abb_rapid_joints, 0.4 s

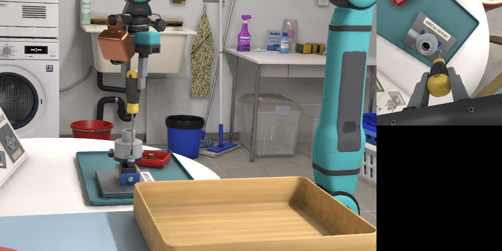R joints -1 -6 103 0 82 -47, 597 6 984, 0 0 -100, -74 68 0, 31. Camera 874 1430 1217, -27 -94 -22, -96 27 5
MoveAbsJ [-0.6,-5.9,103.3,0.0,82.4,-46.7], vmax, fine, tool0;
g_MoveTo 31.1;

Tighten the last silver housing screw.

MoveAbsJ [-0.6,-5.5,102.9,0.1,82.8,-105.3], vmax, fine, tool0;
g_MoveTo 22.9;
